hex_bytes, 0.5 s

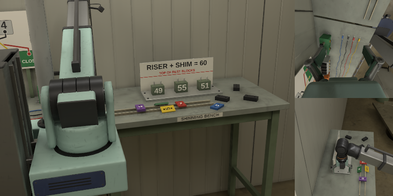R -306 228 1560, 1 100 3, 41 2 -91, 96. Base. Camera 578, -1 33 94, 100 4 0

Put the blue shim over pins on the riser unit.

800800800800800800000BA5801801
